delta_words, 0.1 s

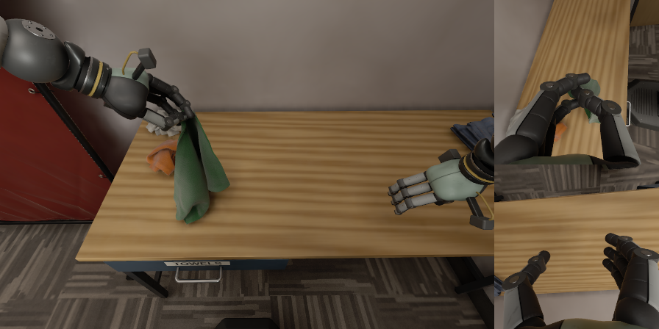R 403 443 275, -1 98 19, -100 -1 -1, 86, tips 0 -53 145, 23 51 146, 0 51 147, -23 51 147. L -137 282 386, 66 68 32, 14 32 -94, 0, tips 0 0 142, 23 10 142, 0 -17 149, -23 4 142. Base. Head 0 49. Camera 1444, 0 75 66, 100 0 0

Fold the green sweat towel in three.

R right 0 close 1t500500500i500500500m500500500r500500500 L right 0t500488492i500500500m500519493r500500500 B500500500 E500501
